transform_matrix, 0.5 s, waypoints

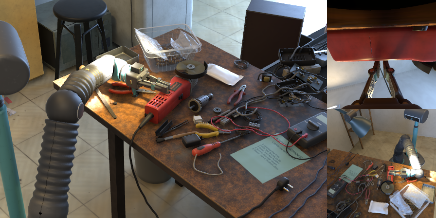R 386 482 82, 87 -50 0, 50 87 0, 7. Camera 411 -1012 1095, -1 80 -59, 100 4 2
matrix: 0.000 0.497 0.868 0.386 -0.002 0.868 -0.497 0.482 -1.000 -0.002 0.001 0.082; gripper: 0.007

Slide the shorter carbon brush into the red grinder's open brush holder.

matrix: 0.000 0.496 0.868 0.387 -0.001 0.868 -0.496 0.482 -1.000 -0.001 0.001 0.080; gripper: 0.022
